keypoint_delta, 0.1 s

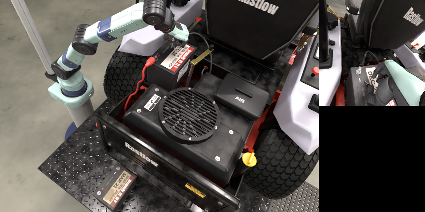R 114 606 710, -5 98 17, 95 0 30, 10, tips 17 29 106, 18 64 107, 6 44 74, -10 40 65, -21 39 59. Camera 1929, 7 83 55, 100 -9 0

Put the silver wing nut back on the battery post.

R500500500496500499504500501t500498501i499502500m500501500r500500500l500501501
